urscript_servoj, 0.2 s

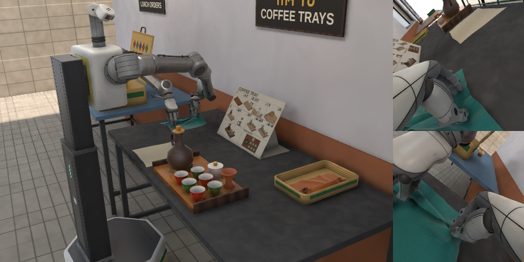R joints 88 12 -128 55 4 26 92, 664 135 55, 1 -1 -100, 9 100 -1, 0, tips 18 45 135, 26 52 135, 8 55 136, -11 47 60. L joints 61 58 -98 90 -51 36 93, 508 173 21, 0 0 -100, 15 99 0, 40, tips 14 -23 134, 25 -79 136, 7 -78 135, -11 -44 71. Torso joints 784. Base. Camera -568 -1825 828, 50 79 -36, 84 -55 -4
servoj([1.5344, 0.2085, -2.2341, 0.9516, 0.0616, 0.4621, 1.6064]) # right
rq_move(255) # right
set_thumb([0.018, 0.045, 0.135]) # right
set_index([0.026, 0.052, 0.135]) # right
set_middle([0.008, 0.055, 0.136]) # right
set_ring([-0.011, 0.047, 0.060]) # right
servoj([1.0679, 1.0099, -1.7044, 1.5663, -0.8930, 0.6262, 1.6179]) # left
rq_move(158) # left
set_thumb([0.014, -0.023, 0.134]) # left
set_index([0.025, -0.079, 0.136]) # left
set_middle([0.007, -0.078, 0.135]) # left
set_ring([-0.011, -0.044, 0.071]) # left
set_torso([0.784])
set_base([0.000, 0.000, 0.0000])

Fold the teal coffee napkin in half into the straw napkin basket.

set_thumb([0.019, 0.064, 0.128]) # right
set_index([0.023, 0.044, 0.131]) # right
set_middle([0.006, 0.044, 0.131]) # right
set_ring([-0.011, 0.046, 0.061]) # right
servoj([1.0658, 1.0086, -1.7038, 1.5633, -0.8925, 0.6264, 1.6154]) # left
set_thumb([0.014, -0.022, 0.134]) # left
set_index([0.026, -0.079, 0.136]) # left
set_base([0.000, 0.000, 0.0001])
